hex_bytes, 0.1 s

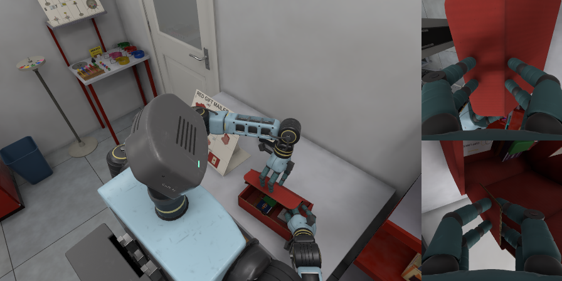R 244 845 480, 18 43 89, -83 -42 37, 1, tips 19 -7 130, 19 9 131, -19 9 131, -19 -7 130. L 156 775 552, -19 97 -17, 72 26 65, 43, tips 18 30 131, 19 -30 131, -19 -29 131, -19 29 131. Base. Camera 991, -6 70 71, 100 8 0

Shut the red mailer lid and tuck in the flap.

800800800800800800C9380077380080089980080088D82680075A80D8008008008008008009F1800800800800800800800800800800800800800800800
